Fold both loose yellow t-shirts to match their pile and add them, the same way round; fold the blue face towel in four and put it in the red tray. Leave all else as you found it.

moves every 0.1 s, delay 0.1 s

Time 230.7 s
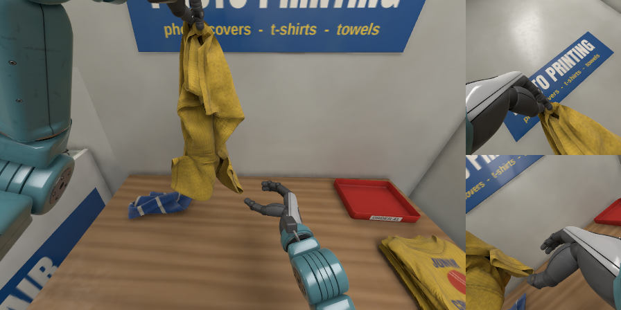C533 R517586342427517566567501574061t515509624i521585625m504586625e557617234 L486492348526564572478577440000t506451621i520459621m504436626e426540304 E500533

hold
hold
R496501504e502500506
R491502508e504499512
R487503512e504498516
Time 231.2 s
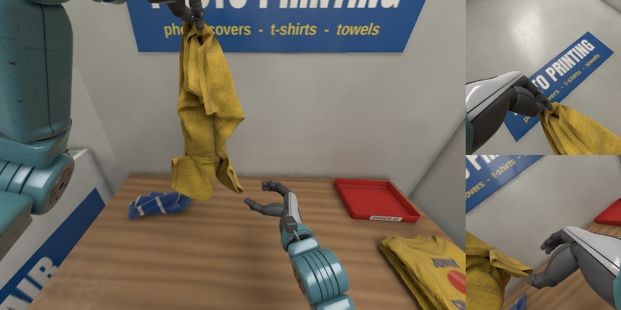C533 R517586343427517566567500574061t515509624i521585625m504586625e558617235 L486492348526564572478577440000t506451621i520459621m504436626e426540304 E500533

R485503513e502498518
R483504514e501498519
R483504514e501497519
R484503514e501496519
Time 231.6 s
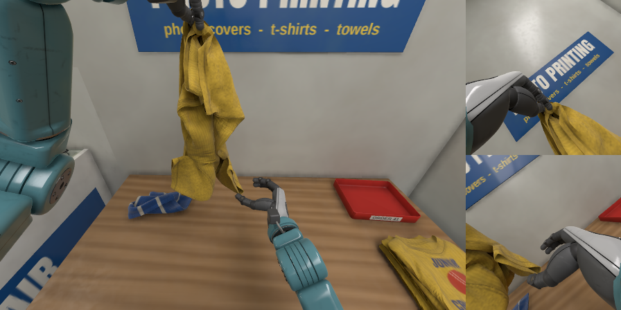C533 R510588348427517566567500574061t515509624i521585625m504586625e559616242 L486492348526564572478577440000t506451621i520459621m504436626e426540304 E500533

R485503513e501495519
R487503512e502495518
R489502510e503496516
R494501506e503497510
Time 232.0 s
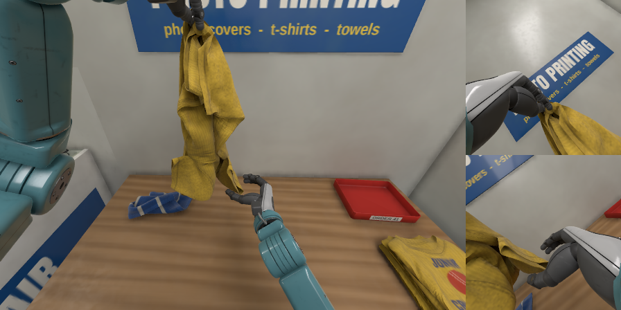C533 R504589355427517566567500574061t515509624i521585625m504586625e559614252 L486492348526564572478577440000t506451621i520459621m504436626e426540304 E500533

Re501499504
R500500500
hold
Rt500502500i500499500m500499500
Rt500505500i500495500m500495500
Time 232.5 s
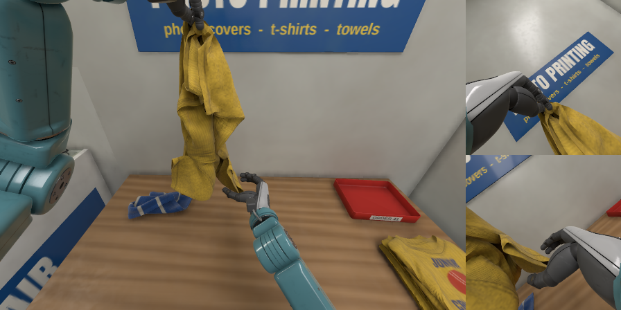C533 R502589355427517566567500574061t515509624i521585625m504585625e559613253 L486492348526564572478577440000t506451621i520459621m504436626e426540304 E500533

Rt500505500
Rt500505500i500495500m500495500
Rt500504500i500495500m500495500
Rt500504500i500495500m500495500
